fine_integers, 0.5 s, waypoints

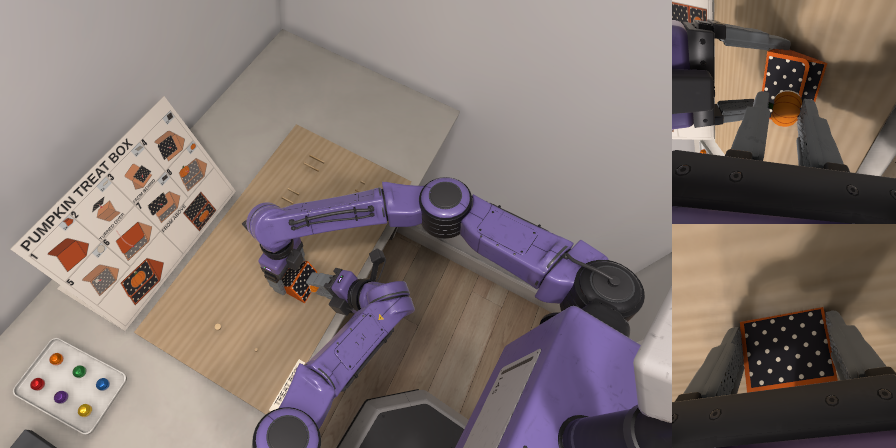R 577 -106 30, -20 -1 -98, 8 -100 0, 76. L 499 -109 76, 74 2 -67, -67 -6 -74, 29. Base. Camera 326 221 1074, 20 -42 -88, -83 -55 8
57651,-10590,2980,31167,1217,-3217,7564,49875,-10936,7586,-17877,16676,-7799,2926,0,0,0

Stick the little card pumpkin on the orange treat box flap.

57641,-10558,2990,31174,1209,-3190,6990,50743,-11106,6952,-17789,16762,-7868,2359,-15,0,3
